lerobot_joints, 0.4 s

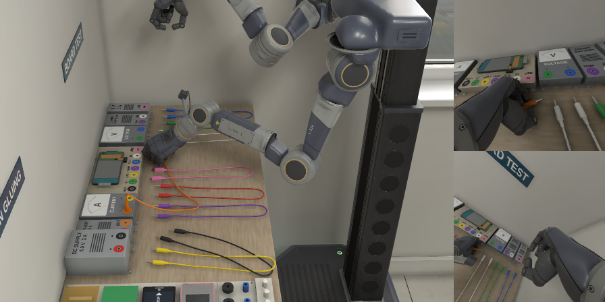R joints -51 88 51 93 -66 -98 -30, 536 -117 340, 0 0 -100, 100 0 0, 6, tips 17 32 106, 18 62 108, 6 43 74, -10 40 66, -21 39 60. L joints 0 23 -29 81 -4 -61 60, 575 21 -4, 14 -40 -91, -94 -34 1, 6, tips 18 -32 106, 18 -62 108, 6 -43 74, -10 -40 66, -21 -39 60. Torso joints 613. Base. Camera 422 1518 999, -3 -83 -55, -100 3 1
{"right_j1.pos": -51.3, "right_j2.pos": 87.7, "right_j3.pos": 51.0, "right_j4.pos": 92.5, "right_j5.pos": -66.0, "right_j6.pos": -98.3, "right_j7.pos": -30.4, "right_grip.pos": 6, "right_thumb_x.pos": 17.2, "right_thumb_y.pos": 31.9, "right_thumb_z.pos": 105.9, "right_index_x.pos": 17.8, "right_index_y.pos": 62.1, "right_index_z.pos": 108.0, "right_middle_x.pos": 6.1, "right_middle_y.pos": 43.2, "right_middle_z.pos": 74.2, "right_ring_x.pos": -9.6, "right_ring_y.pos": 40.2, "right_ring_z.pos": 66.4, "right_little_x.pos": -21.2, "right_little_y.pos": 39.4, "right_little_z.pos": 59.9, "left_j1.pos": 0.2, "left_j2.pos": 22.9, "left_j3.pos": -28.5, "left_j4.pos": 81.4, "left_j5.pos": -3.9, "left_j6.pos": -60.7, "left_j7.pos": 59.9, "left_grip.pos": 6, "left_thumb_x.pos": 17.7, "left_thumb_y.pos": -31.8, "left_thumb_z.pos": 106.1, "left_index_x.pos": 17.8, "left_index_y.pos": -62.2, "left_index_z.pos": 107.6, "left_middle_x.pos": 6.3, "left_middle_y.pos": -43.3, "left_middle_z.pos": 74.4, "left_ring_x.pos": -9.7, "left_ring_y.pos": -40.0, "left_ring_z.pos": 66.4, "left_little_x.pos": -21.4, "left_little_y.pos": -39.2, "left_little_z.pos": 59.7, "t1.pos": 613.4, "forward.pos": 0.0, "left.pos": 0.0, "turn_left.pos": 0.0}

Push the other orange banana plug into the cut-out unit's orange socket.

{"right_j1.pos": -51.2, "right_j2.pos": 87.7, "right_j3.pos": 51.0, "right_j4.pos": 92.5, "right_j5.pos": -66.0, "right_j6.pos": -98.3, "right_j7.pos": -30.4, "right_grip.pos": 6, "right_thumb_x.pos": 17.2, "right_thumb_y.pos": 31.8, "right_thumb_z.pos": 106.0, "right_index_x.pos": 17.1, "right_index_y.pos": 62.3, "right_index_z.pos": 107.6, "right_middle_x.pos": 6.0, "right_middle_y.pos": 43.3, "right_middle_z.pos": 75.0, "right_ring_x.pos": -9.7, "right_ring_y.pos": 40.9, "right_ring_z.pos": 66.1, "right_little_x.pos": -20.4, "right_little_y.pos": 39.4, "right_little_z.pos": 59.7, "left_j1.pos": 0.3, "left_j2.pos": 22.9, "left_j3.pos": -28.5, "left_j4.pos": 81.2, "left_j5.pos": -3.5, "left_j6.pos": -60.7, "left_j7.pos": 59.5, "left_grip.pos": 0, "left_thumb_x.pos": 17.8, "left_thumb_y.pos": -35.4, "left_thumb_z.pos": 105.2, "left_index_x.pos": 18.7, "left_index_y.pos": -56.0, "left_index_z.pos": 106.6, "left_middle_x.pos": 6.4, "left_middle_y.pos": -43.5, "left_middle_z.pos": 74.4, "left_ring_x.pos": -9.8, "left_ring_y.pos": -40.1, "left_ring_z.pos": 65.7, "left_little_x.pos": -21.5, "left_little_y.pos": -38.5, "left_little_z.pos": 59.2, "t1.pos": 613.3, "forward.pos": 0.1, "left.pos": -0.1, "turn_left.pos": 0.0}
